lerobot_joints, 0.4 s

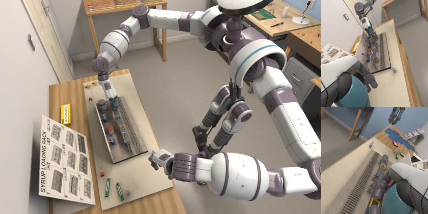R joints 98 48 -101 91 119 -55 -64, 679 -165 980, 1 -3 -100, -6 100 -3, 8, tips 25 37 133, 27 75 136, 8 55 78. L joints 39 79 -25 112 106 -66 -43, 541 400 1081, 0 0 -100, -42 91 0, 51, tips 22 -22 153, 30 -93 155, 6 -94 155. Torso joints 543. Base. Camera 687 809 1958, -21 -64 -74, -95 31 -1
{"right_j1.pos": 98.2, "right_j2.pos": 47.7, "right_j3.pos": -101.4, "right_j4.pos": 90.7, "right_j5.pos": 118.8, "right_j6.pos": -55.0, "right_j7.pos": -64.2, "right_grip.pos": 7, "right_thumb_x.pos": 25.0, "right_thumb_y.pos": 37.0, "right_thumb_z.pos": 133.1, "right_index_x.pos": 26.7, "right_index_y.pos": 75.1, "right_index_z.pos": 135.7, "right_middle_x.pos": 8.4, "right_middle_y.pos": 55.5, "right_middle_z.pos": 78.2, "left_j1.pos": 38.7, "left_j2.pos": 79.1, "left_j3.pos": -25.4, "left_j4.pos": 112.1, "left_j5.pos": 105.5, "left_j6.pos": -66.0, "left_j7.pos": -43.0, "left_grip.pos": 43, "left_thumb_x.pos": 21.8, "left_thumb_y.pos": -22.1, "left_thumb_z.pos": 153.3, "left_index_x.pos": 30.1, "left_index_y.pos": -93.3, "left_index_z.pos": 154.7, "left_middle_x.pos": 6.0, "left_middle_y.pos": -93.5, "left_middle_z.pos": 154.6, "t1.pos": 542.5, "forward.pos": 0.0, "left.pos": 0.0, "turn_left.pos": 0.0}

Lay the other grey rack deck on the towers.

{"right_j1.pos": 97.1, "right_j2.pos": 49.0, "right_j3.pos": -101.2, "right_j4.pos": 92.6, "right_j5.pos": 116.7, "right_j6.pos": -51.5, "right_j7.pos": -64.5, "right_grip.pos": 0, "right_thumb_x.pos": 25.2, "right_thumb_y.pos": 42.6, "right_thumb_z.pos": 131.0, "right_index_x.pos": 27.6, "right_index_y.pos": 69.9, "right_index_z.pos": 133.3, "right_middle_x.pos": 8.4, "right_middle_y.pos": 55.5, "right_middle_z.pos": 78.1, "left_j1.pos": 38.8, "left_j2.pos": 79.0, "left_j3.pos": -25.5, "left_j4.pos": 111.9, "left_j5.pos": 105.5, "left_j6.pos": -66.1, "left_j7.pos": -43.1, "left_grip.pos": 43, "left_thumb_x.pos": 21.9, "left_thumb_y.pos": -21.6, "left_thumb_z.pos": 153.3, "left_index_x.pos": 30.1, "left_index_y.pos": -93.3, "left_index_z.pos": 154.7, "left_middle_x.pos": 6.0, "left_middle_y.pos": -93.9, "left_middle_z.pos": 154.6, "t1.pos": 542.5, "forward.pos": -0.1, "left.pos": 0.1, "turn_left.pos": 0.0}
